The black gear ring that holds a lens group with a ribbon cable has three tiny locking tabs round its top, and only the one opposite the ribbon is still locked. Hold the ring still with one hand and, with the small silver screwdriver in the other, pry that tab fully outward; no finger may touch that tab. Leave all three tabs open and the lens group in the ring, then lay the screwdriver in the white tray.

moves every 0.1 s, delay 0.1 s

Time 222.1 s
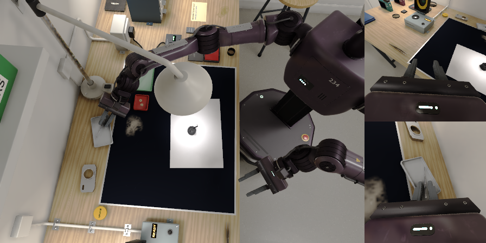C570 R420739333444563447418448524014e526698405 L552718267425557466458500591042e668668251

R503496501
R503493501
R503491501
R504489502500500500512
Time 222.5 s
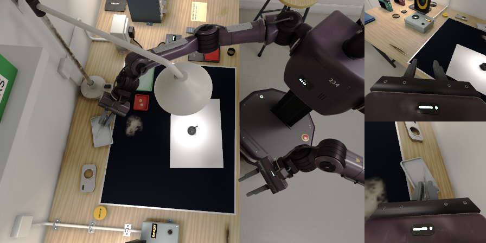C570 R420738333443563447418448525014e526698405 L552718267425557466458500591042e668668251

R510479507
R516468513500500500525
R519464518
R520467518500500500522
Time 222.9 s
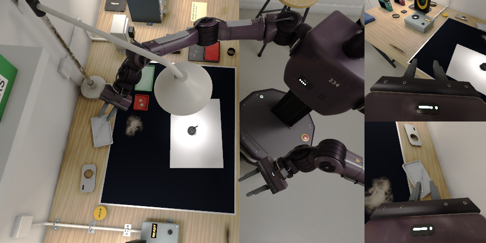C570 R424728337443563447419447525029e525697413 L552718267425557466458500591042e668668251

R517476514
R511485509
R505492503
hold
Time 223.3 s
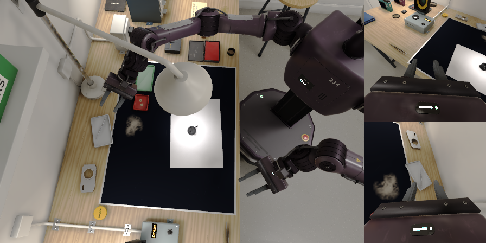C570 R430718342443563447419447525044e526695422 L552718267425557466458500591042e668668251

R502499500
hold
hold
hold
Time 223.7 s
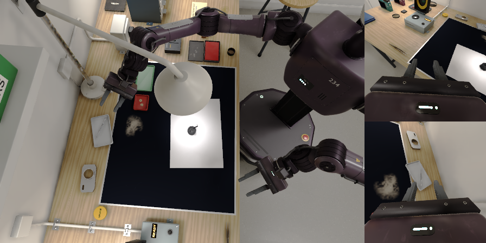C570 R430718342443563447418448525044e526695422 L552718267425557466458500591042e668668251

hold
hold
hold
hold
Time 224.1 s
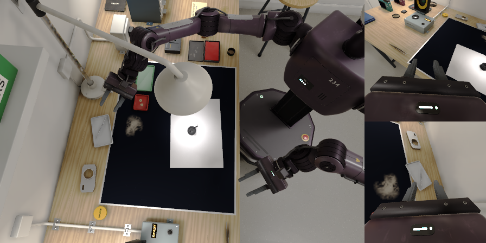C570 R430718342443563447418448525044e526695422 L552718267425557466458500591042e668668251

hold
hold
hold
hold
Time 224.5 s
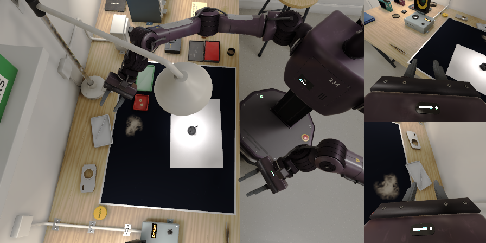C570 R430718342443563447418448525044e526695422 L552718267425557466458500591042e668668251

done
